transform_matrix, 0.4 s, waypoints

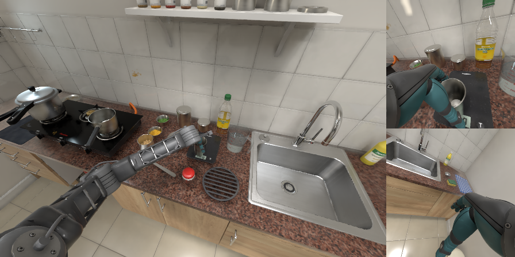R 397 -497 1038, 0 0 -100, 100 0 0, 96, tips 15 -12 123, 21 106 124, 4 106 125, -13 107 122. L 627 444 919, 30 -16 -94, -46 -89 0, 96, tips 15 10 124, 21 -102 125, 4 -104 125, -12 -105 122. Base. Head 47 42. Camera 217 61 1537, 51 54 -67, 73 -68 0
right matrix: 0.000 1.000 0.000 0.397 1.000 0.000 0.001 -0.497 0.001 0.000 -1.000 1.038; gripper: 0.096; thumb: 0.015 -0.012 0.123; index: 0.021 0.106 0.124; middle: 0.004 0.106 0.125; ring: -0.013 0.107 0.122
left matrix: 0.832 -0.464 0.304 0.627 -0.436 -0.886 -0.159 0.444 0.343 0.000 -0.939 0.919; gripper: 0.096; thumb: 0.015 0.010 0.124; index: 0.021 -0.102 0.125; middle: 0.004 -0.104 0.125; ring: -0.012 -0.105 0.122
base: 0.000 0.000 0.000
head: 0.817 0.737

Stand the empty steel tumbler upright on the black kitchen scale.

right matrix: 0.000 1.000 0.000 0.398 1.000 0.000 0.001 -0.497 0.001 0.000 -1.000 1.038
left matrix: 0.832 -0.463 0.305 0.627 -0.435 -0.886 -0.158 0.444 0.344 -0.001 -0.939 0.914; index: 0.021 -0.104 0.125; ring: -0.012 -0.105 0.121
